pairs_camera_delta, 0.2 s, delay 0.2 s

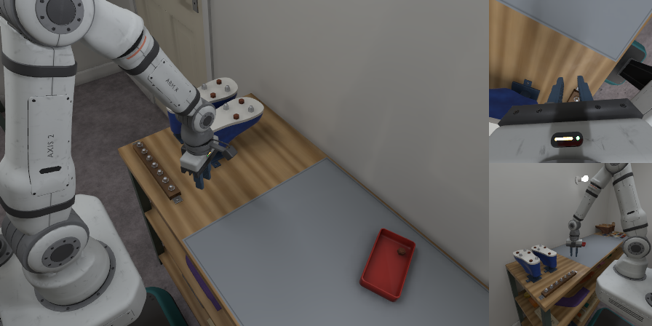R -109 44 930, -1 69 73, -42 66 -63, 27. Base. Camera 810, 2 -69 -73

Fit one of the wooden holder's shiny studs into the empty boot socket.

position x=-83 y=-14 z=+25 rotation rx=+0.1 ry=-0.2 rz=+0.2 | base forward=+0 left=+0 turn_left=+0.0
